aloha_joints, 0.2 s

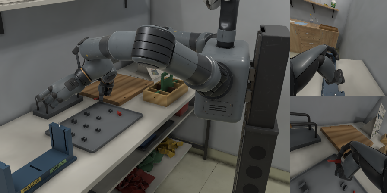R joints 81 46 -86 78 -121 88 -46, 638 -172 49, 21 9 -97, 22 -97 -4, 3, tips 16 31 107, 25 56 108, 6 45 64, -14 43 57. L joints 128 85 -124 115 -125 74 -17, 605 323 273, 76 -6 -64, -7 -100 1, 18, tips 17 -22 108, 26 -70 109, 6 -44 75, -13 -40 67. Torso joints 603. Base. Camera 14 1125 708, 26 -87 -41, -96 -29 1
[2.230, 1.483, -2.165, 2.012, -2.187, 1.295, -0.303, 0.19, 0.017, -0.022, 0.108, 0.026, -0.070, 0.109, 0.006, -0.044, 0.075, -0.013, -0.040, 0.067, 1.409, 0.811, -1.495, 1.363, -2.112, 1.531, -0.804, 0.03, 0.016, 0.031, 0.107, 0.025, 0.056, 0.108, 0.006, 0.045, 0.064, -0.014, 0.043, 0.057, 0.603, 0.000, 0.000, 0.000]

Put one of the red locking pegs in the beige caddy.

[2.230, 1.483, -2.164, 2.012, -2.187, 1.296, -0.302, 0.19, 0.017, -0.022, 0.107, 0.026, -0.070, 0.109, 0.006, -0.044, 0.075, -0.013, -0.040, 0.067, 1.414, 0.921, -1.503, 1.474, -2.121, 1.447, -0.932, 0.00, 0.019, 0.043, 0.103, 0.024, 0.047, 0.103, 0.006, 0.045, 0.064, -0.013, 0.043, 0.057, 0.603, 0.000, 0.000, 0.000]
